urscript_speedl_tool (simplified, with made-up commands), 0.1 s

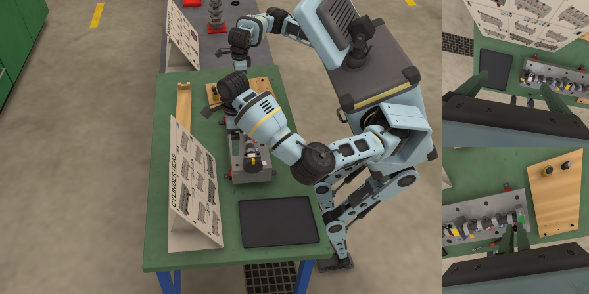R 41 1013 1351, 0 100 0, -10 0 100, 9. L 9 890 889, 0 100 0, -7 0 100, 110. Base. Camera 1229, -3 72 69, 100 4 0

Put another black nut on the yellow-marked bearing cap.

right: speedl(in_tool([0.003, -0.293, -0.004, -0.08, 0.00, -1.03]), a=5)
right: rq_move(255)
left: speedl(in_tool([0.000, 0.000, 0.000, 0.00, 0.00, 0.00]), a=5)
left: rq_move(0)
set_base([0.000, 0.000, 0.00])
